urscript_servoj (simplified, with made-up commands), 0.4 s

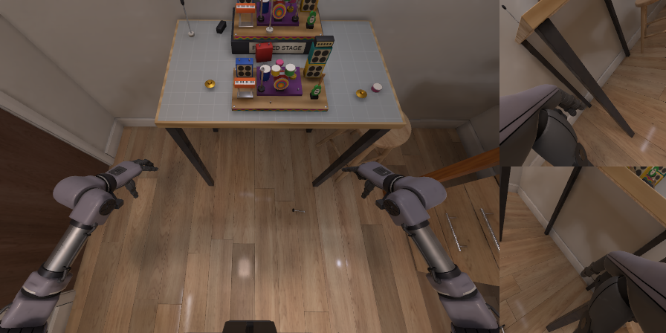R joints -15 50 120 47 -58 1, 420 -392 631, 0 0 -100, 93 37 0, 71, tips 15 -12 123, 26 104 125, 5 44 75, -11 40 66, -27 37 59. L joints -15 50 120 47 -58 1, 419 392 632, 0 0 -100, -93 37 0, 96, tips 15 12 123, 26 -105 124, 5 -106 125, -16 -106 122, -40 -102 103. Torso joints 380. Base. Head 0 69. Camera 216 0 1307, 36 0 -93, 0 -100 0
right: servoj([-0.2684, 0.8653, 2.0979, 0.8153, -1.0122, 0.0175])
right: rq_move(66)
right: set_thumb([0.015, -0.012, 0.123])
right: set_index([0.026, 0.104, 0.125])
right: set_middle([0.005, 0.044, 0.075])
right: set_ring([-0.011, 0.040, 0.066])
right: set_little([-0.027, 0.037, 0.059])
left: servoj([-0.2692, 0.8715, 2.0983, 0.8236, -1.0097, 0.0154])
left: rq_move(0)
left: set_thumb([0.015, 0.012, 0.123])
left: set_index([0.026, -0.105, 0.124])
left: set_middle([0.005, -0.106, 0.125])
left: set_ring([-0.016, -0.106, 0.122])
left: set_little([-0.040, -0.102, 0.103])
set_torso([0.380])
set_base([0.000, 0.000, 0.0000])
set_head([0.0018, 1.2000])

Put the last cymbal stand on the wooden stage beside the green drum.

right: servoj([-0.2695, 0.8694, 2.1002, 0.8166, -1.0113, 0.0212])
right: set_index([0.025, 0.105, 0.125])
right: set_middle([0.005, 0.043, 0.075])
right: set_ring([-0.012, 0.040, 0.066])
right: set_little([-0.027, 0.038, 0.059])
left: servoj([-0.2704, 0.8756, 2.1005, 0.8248, -1.0086, 0.0190])
set_torso([0.373])
set_base([0.000, 0.000, -0.0001])
